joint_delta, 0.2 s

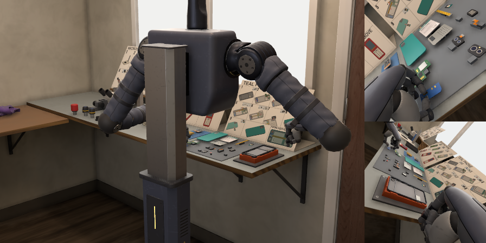R joints 9 51 -30 111 86 -44 -48, 437 -156 923, 13 30 -94, 39 86 33, 0, tips 21 44 80, 18 47 124, 6 43 74, -10 40 66, -22 39 60. L joints -27 25 17 114 39 -55 -16, 368 367 830, 2 0 -100, -99 16 -2, 2, tips 18 -34 106, 18 -60 108, 6 -43 74, -10 -40 66, -21 -39 59. Torso joints 800. Base. Camera -1155 -1012 1479, 72 65 -25, 67 -75 -1

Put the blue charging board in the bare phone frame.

Rt500500500i500501500m500500500r500500500l500500500 L500500500500500500500498t500496500i500505500m500500500r500500500l500500500 B500500500
